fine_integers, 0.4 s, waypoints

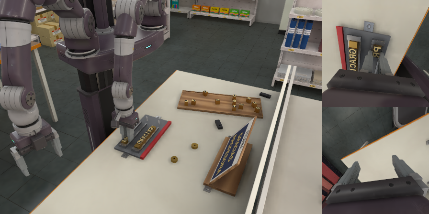R 293 -521 173, -1 1 -100, 0 100 1, 94. L 268 -180 34, 0 1 -100, -96 -27 0, 19. Base. Camera 945 -686 751, -57 59 -57, 73 69 -2
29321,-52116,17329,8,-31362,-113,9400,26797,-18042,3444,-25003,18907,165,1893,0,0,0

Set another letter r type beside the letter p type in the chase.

29333,-52120,17318,7,-31358,-106,9400,26948,-18252,3370,-25052,18947,100,2893,0,6,-1
